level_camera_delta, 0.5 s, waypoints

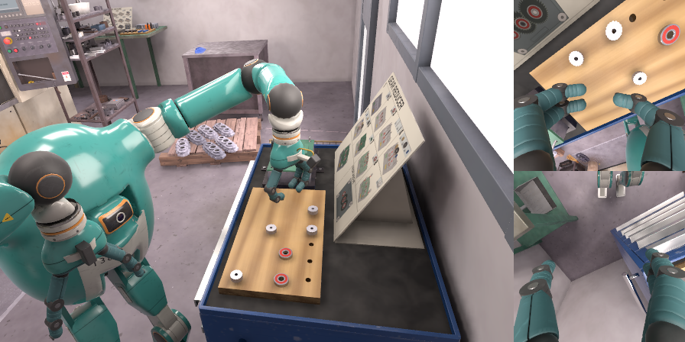R -303 461 388, 0 100 0, 59 0 80, 126, tips 0 -75 146, 12 74 147, -12 74 147. L 35 491 682, 0 100 0, -71 0 -70, 34, tips 0 27 130, 12 -25 131, -12 -25 130. Base. Camera 1534, -4 52 85, 100 8 0

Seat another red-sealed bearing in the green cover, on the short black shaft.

R500500500500500500500i500500500 L484526366500511500500t500500500i500499501m500499500 B500500500
